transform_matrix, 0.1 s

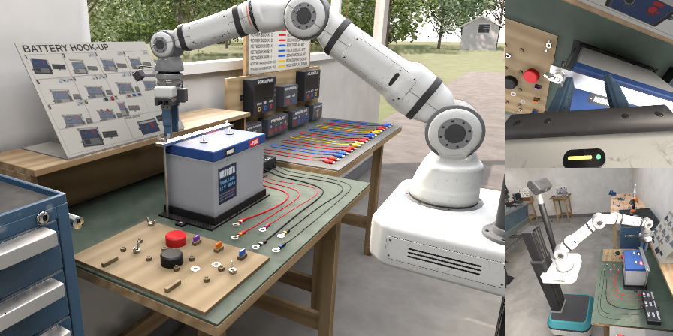R 742 141 239, 0 1 -100, 40 -92 -1, 45. Base. Camera -48 1008 487, 50 -82 -30, -85 -52 1
matrix: 0.917 0.399 0.002 0.742 0.399 -0.917 0.009 0.141 0.005 -0.007 -1.000 0.239; gripper: 0.045
base: 0.000 0.000 0.000

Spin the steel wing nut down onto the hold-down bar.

matrix: 0.861 0.508 0.006 0.722 0.508 -0.861 0.002 0.162 0.006 0.001 -1.000 0.240
